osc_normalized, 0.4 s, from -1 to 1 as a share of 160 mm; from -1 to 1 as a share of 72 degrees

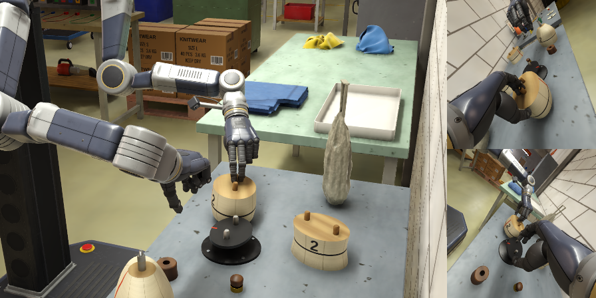R 472 -271 169, 2 31 -95, 6 95 31, 39, tips 15 20 125, 24 74 125, 7 74 125, -10 40 66, -21 39 59. L 486 5 92, 12 -25 -96, -43 86 -28, 43, tips 15 -17 124, 24 -79 126, 6 -72 125, -10 -41 57, -22 -41 52. Base. Camera 844 -1123 659, -30 87 -39, 95 33 0

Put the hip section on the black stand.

[0.000, 0.000, 0.000, 0.000, 0.000, 0.000, 0.20, 0.000, 0.000, 0.000, 0.000, 0.000, 0.000, 0.000, 0.000, 0.000, 0.000, 0.000, 0.000, 0.000, 0.000, 0.000, 0.035, -0.083, 0.299, -0.003, -0.002, -0.024, 0.43, 0.002, -0.034, -0.008, -0.004, 0.018, -0.001, 0.000, 0.032, -0.010, -0.006, -0.004, -0.001, 0.000, 0.000, 0.000, 0.000, 0.000, 0.000]
